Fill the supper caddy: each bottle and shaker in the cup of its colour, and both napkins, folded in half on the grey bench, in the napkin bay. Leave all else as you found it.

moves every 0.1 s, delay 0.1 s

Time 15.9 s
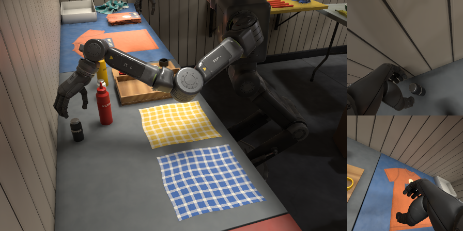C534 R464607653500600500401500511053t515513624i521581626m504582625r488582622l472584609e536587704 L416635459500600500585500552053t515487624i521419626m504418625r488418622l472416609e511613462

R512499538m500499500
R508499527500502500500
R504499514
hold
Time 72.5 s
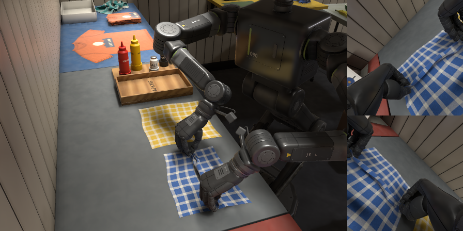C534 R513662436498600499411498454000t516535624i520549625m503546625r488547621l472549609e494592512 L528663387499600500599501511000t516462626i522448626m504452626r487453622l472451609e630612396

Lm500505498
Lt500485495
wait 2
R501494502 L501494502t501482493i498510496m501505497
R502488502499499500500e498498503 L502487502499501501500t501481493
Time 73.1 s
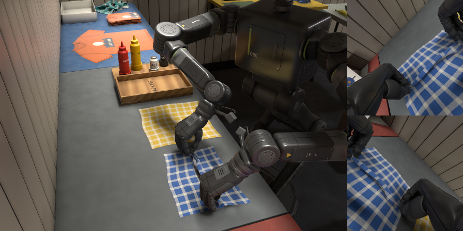C534 R513662436498600499411498454000t516535624i520549625m503546625r488547621l472549609e494592512 L528663387499600500599500511000t516461626i522449626m504452626r487453622l472451609e630612396

R502480502 L503479502
R503477502500498500500 L503476502500502501500i499511496
R503478502 L503477502500502501500
R502483502 L502481501
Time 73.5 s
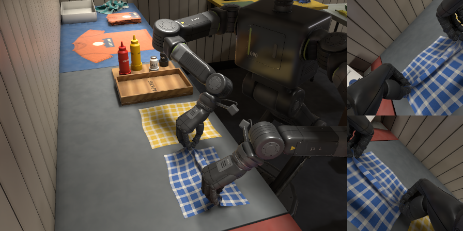C534 R514655436498600499412497452000t516535624i520549625m503546625r488547621l472549609e493589513 L529655387498600500600502509000t516461625i521449626m504452626r487453622l472451609e631610395

R501490502 L501489501
L500495502
hold
hold
hold
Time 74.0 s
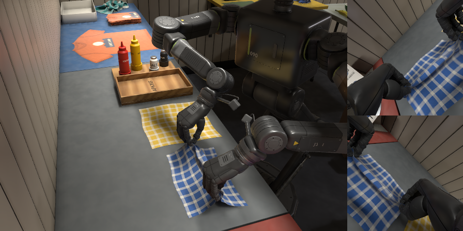C534 R514652437498600499412498452000t516535624i520549625m503546625r488547621l472549609e493587513 L529652387498600500600502508000t516461625i522449626m504452626r487453622l472451609e632608395

R503490502 L503489502
R506479503 L506479502
R510466505 L510465503
R514459507 L514459504500501500500
R520457508 L519456505
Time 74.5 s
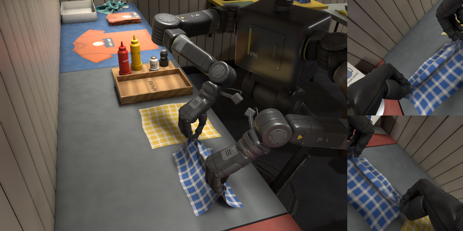C534 R516645437498600499412498452000t516535624i520549625m503546625r488547621l472549609e493583513 L531645388498600500600502508000t516461625i522449626m504452626r487453622l472451609e633606394

R524460508 L523460507e518481498
R522469507 L522469507
R515481506 L515481506
R496499500 L496499500
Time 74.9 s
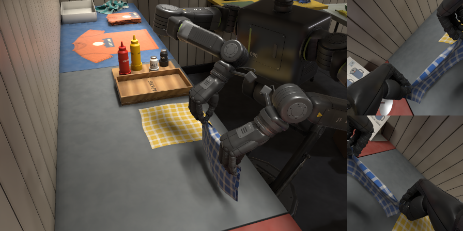C534 R525630440498600499412497452000t516535624i520549625m503546625r488547621l472549609e495574512 L539630390497600499600503507000t516461625i522449626m504452626r487453622l472451609e640599394

R477515495500501500500 L477515495
R464525492 L465525492
R463527491 L463526491
R464526491 L464525491
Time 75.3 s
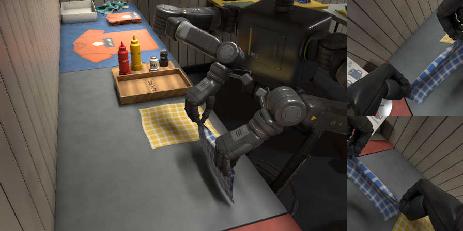C534 R519634438498600499412498453000t516535624i520549625m503546625r488547621l472549609e494577514 L533634388498600500600502507000t516461625i522449626m504452626r487453622l472451609e634601393

R466525492 L466525491
R466524492 L466525491
R465525492 L465525491
R464526491 L464525491
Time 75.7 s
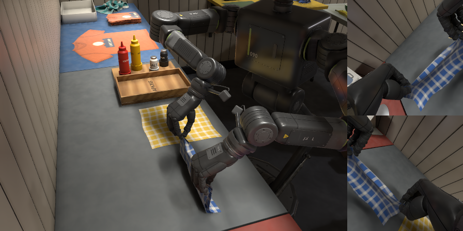C534 R505644434498600499412498453000t516535624i520549625m503546625r488547621l472549609e491583516 L519644384498600500600502507000t516461625i522449626m504452626r487453622l472451609e621606395

R465526491 L465525492
R466525491 L466525492
R468525492 L469525492
R478523495 L478523495
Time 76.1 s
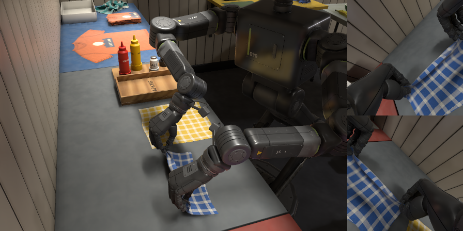C534 R490655430498600499412498453000t516535624i520549625m503546625r488547621l472549609e490589517 L505655380498600500600502507000t516461625i522449626m504452626r487453622l472451609e605611399

R489520498 L489520498e485505508
R498513500 L497512500
hold
L501501501
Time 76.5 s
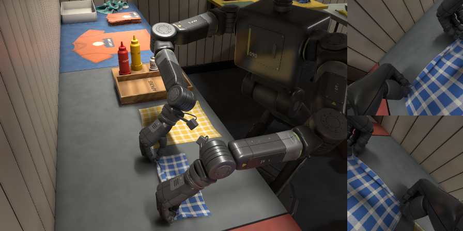C534 R484663428498600499412498453000t516535623i520549625m503546625r488547621l472549609e491594516 L499663378498600500600502507000t516461625i522449626m504452626r487453622l472451609e598613402

hold
hold
hold
Rt501509497i500493498m501499499r500503501l500502501 Lt500484494i499507497m500503498r500497500l500498500
Rt500499500i501506501m500511501r500508501l498510502 Lt500498498i499495500m499491500r499489501l498489501
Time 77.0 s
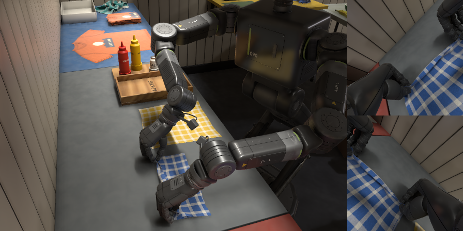C534 R484663428498600499412497453000t516535623i520549625m503546625r488547621l472549609e491594516 L499663378498600500600502507000t516461625i522449626m504452626r487453622l472451609e598613402

Rt500488501i501518502m500520502r499526502l499521501 Lt499514499i499483501m500480500r499479502l499477501
Rt499484501i500522501m500528502r499525500l500522500 Lt500519499i499481500m500477501r500479500l501477500
Rt499482501i500517500m500520499r500519500l501514499 L501499501t500522499i500480498m501487499r501486499
Rt499486500i500511499m501513498r501507499l502507499 Lt500517499i500485498m500491499r501492499l502493499
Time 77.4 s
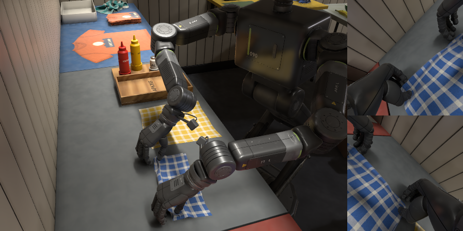C534 R484663428498600499412497453027t515526624i521567626m504569627r487571623l471571610e491594516 L499663378498600500600502507025t515473624i521435626m504432626r487432622l471428610e598613402

Rt500489500l501505499 Lt500512499i500493499r500495500
Rm500501500 Lt499508500i500499500
Rm500498501
Lt499501500
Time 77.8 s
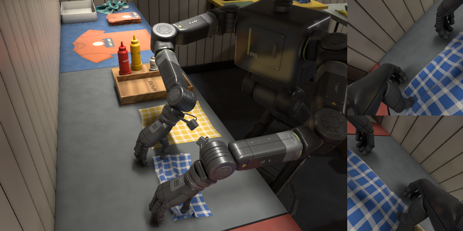C534 R484663428498600499412497453044t515516624i521574626m504576625r488575622l472577609e491594516 L499663378498600500600502507046t515487623i521425625m504426625r487426622l473424610e598613402

Rt499498501 Lt499499501
Lt499498501
Rt499499501 Lt499497501
R500500502t499500501 Lt499496500
Lt499495500
Rt499501500 Lt499495500
Lt499495500
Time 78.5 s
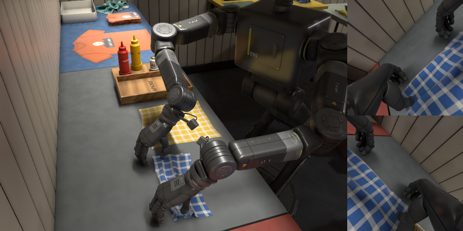C534 R485663428498600499412498453043t515517625i521575626m504574626r488575622l472577609e491594516 L499663378498600500600502508044t515484624i521426625m504426625r487426622l473424610e598613402

Rt499501500 Lt499496500
R500499502t499502500 L500498501t499496500
R500496502 L500495501
R499491502 L500490501
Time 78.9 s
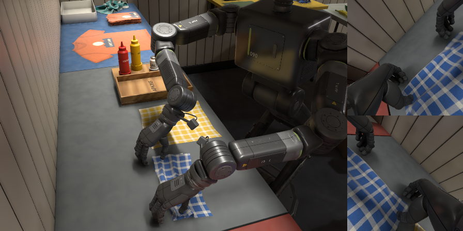C534 R485663428498600499412498453042t515518625i521575626m504574626r488575622l472577609e491594516 L499663378498600500600502507039t515480624i521426625m504426625r487426622l473424610e598613402

R500486501t499502500 L500486502t500501500
R500484501t500501500 L500484502
R501485501 L501484502
R500489502 L500487501t501501500
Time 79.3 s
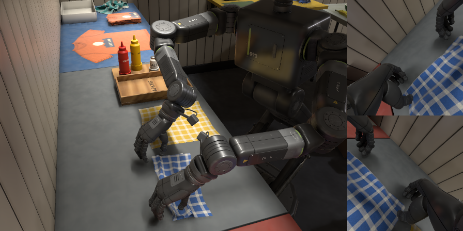C534 R484658428498600499412497453040t514519625i521575626m504574626r488575622l472577609e491592517 L499659378498600500600502507039t514480624i521426625m504426625r487426622l473424610e598611402

hold
R500497501
hold
hold
R500507501 L501507502
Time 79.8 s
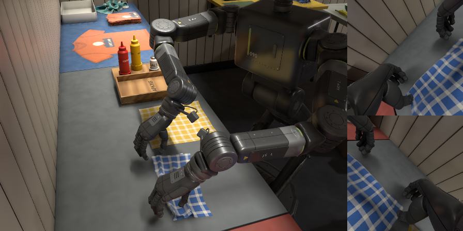C534 R484656428498600499412497453040t514519625i521575626m504574626r488575622l472577609e490590517 L499656378498600500600502507040t515480624i521426625m504426625r487426622l473424610e598610401

R500515501 L501515502
R500520502 L501520501
R500516502 L500515501
R500509501 L500508501
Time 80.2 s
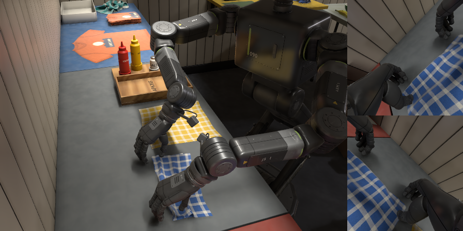C534 R484662428498600499412498453040t514519625i521575626m504574626r488575622l472577609e491594516 L499662378498600500600502507040t515480624i521426625m504426625r487426622l473424610e598613402

R501503501
Rt501500500 L500502501
L500502501
Rt502500500
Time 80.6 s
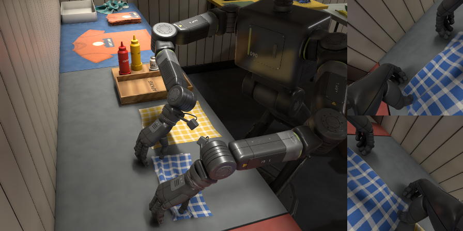C534 R484663428498600499412497453040t514520625i521575626m504574626r488575622l472577609e491594516 L499663378498600500600502507040t515480624i521426625m504426625r487426622l473424610e598613403

Rt501506500i500494500m500494500r500494500l500495500 Lt500495500i500504500m500505500r500506500l500503500
hold
Ri500494500m500494500r500494500l500495500 Li500504500m500505500r500506500l500503500
Rt501506500i500494500m500494500r500494500l500495500 Lt500495500i500504500m500505500r500506500l500503500
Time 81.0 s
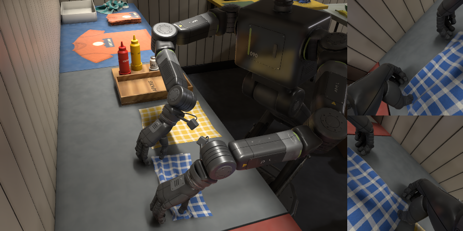C534 R485663428498600499412498453033t514521625i521569626m504569626r488570622l472573609e491594516 L499663378498600500600502507035t515479624i521429625m504430625r487431622l473426610e598613403

Rt502507500i500494500m500494500r500494500l500495500 Lt500495500i500504500m500505500r500506500l500504500
Rt502502500i500494500m500494500r500494500l500495500 Lt500494500i500504500m500505500r500506499l500504500
Ri500494499m500494499r500494499l500495500 Lt500497500i500504500m500505500r500506499l500505500
Ri500494499m500494499r500494499l500495500 Lt500499499i500504500m500505500r500506500l500505500
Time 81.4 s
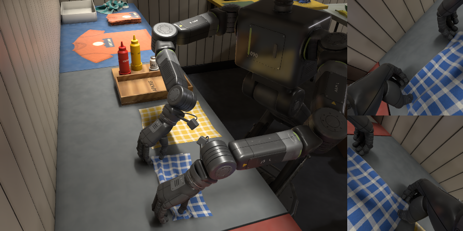C534 R485663428498600499412498453026t513522625i521562626m504562626r488563622l472567609e491594516 L499663378498600500600502508028t515478625i521434625m504436625r487438622l473431610e597613403

Ri500495500m500494500r500494500l501494500 Li500504500m500505500l500506500
Rm500495500l501494500 Li500504500m500505500r500505500l500506500
Ri500496500m500495500r500495500l500494500 Li500504500m500505500r500506500l500506500
Ri500495500m500495500r500494500l500495500 Li500504500m500505500r500506500l500506499
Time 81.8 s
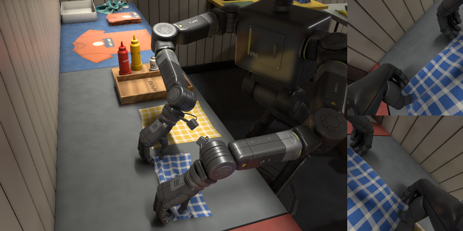C534 R485663428498600499412498453020t514521625i521557625m504555625r488556622l473559609e491594516 L499663378498600500600502507024t514479624i521439625m504442625r487444622l472438610e597613403

Ri500495500m500495500l500495500 Li500504500m500505500r500506500l500506499
Ri500495500m500495500r500495500l500494500 Li500504500m500505500r500506500l500506500
Ri500494499m500495500r500495500l500494500 Li500505500m500505500
Rt502509499i500498499m500499499 Li500505500m500505500l500505500
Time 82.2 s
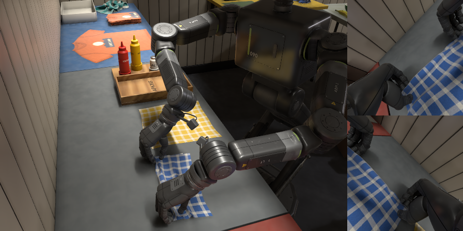C534 R485663428498600499412498453014t514521625i521551626m504549626r488550622l472552610e491594516 L499663378498600500600502507018t515479624i521444625m504449626r487452622l472446609e598613403

Rt502515498i499497499m500499499 Li500505500m500504500l500505500
Rt502519496i499496498m500498498 Li500505500
Rt502515497i500497499m500497499 Li500505499
Lt501494500i500501499m500501499
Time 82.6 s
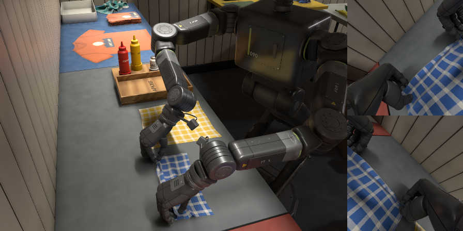C534 R485663428498600499412498453000t515532624i520547624m504547624r488547622l472549609e491594516 L499663378498600500600502507013t515479624i521449626m504453626r487453622l472451610e598613403

Rt501509498 Lt501489499i500502499m500502499
Rt501510498i499495498m500497499 Lt501485498i500503499m501503499
Lt501486498i500505499
hold
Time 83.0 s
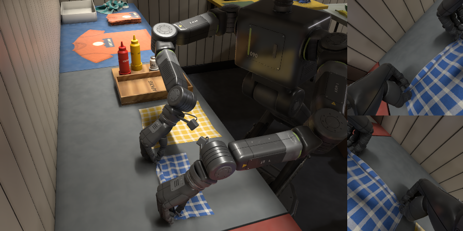C534 R484663428498600498412497453000t515533624i521547625m504547625r488547622l472549609e491594516 L499663378498600500600502507001t515469623i521453624m504455625r487453622l472451609e598613403

Lt500493499i499504499
Lt500492498i499505498
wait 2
R501496503t501512497i500494498m501496499 L501494502t501491497i500506497m500503498
R501489503t501514496i500493497m501496498 L502487502t501489497i500507497
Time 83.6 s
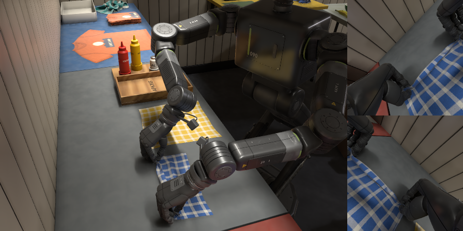C534 R484663428498600498412497453000t515533624i520547625m504547625r488547622l472549609e491594516 L499663378498600500600502507000t515467624i520453624m505454625r487453622l472451609e598613403

R502480503i499492497 L503478502t501489497
R503473502t501514496 L504473502
R504474503 L504474502
R503480502 L503479502e502489497
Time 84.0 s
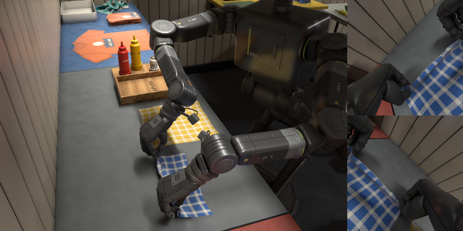C534 R485657428498600499412497453000t515534624i521548625m504546625r488547622l472549609e490590517 L500657378498600500600502507000t516466623i522453625m505455625r487453622l472451609e600611401

R501489502 L502489502
R500495501
hold
hold
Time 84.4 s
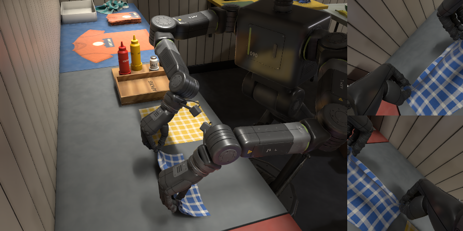C534 R486652429498600499412497453000t515535624i520548625m504546625r488547622l472549609e490587517 L501652379498600500600502507000t516466623i522453625m505455625r487453622l472451609e600608400

hold
R500503501t501511497i500494498m500499499r500503500l500502500 L500505501
R499507501t500500499i501507501m499511501r499510501l498509501 L499512501
R498511501t500489500i501518502m500519501r499519501l498520501 L498518501
R497510501t500484501i500525501m500522501r500521500l500521500 L498518500
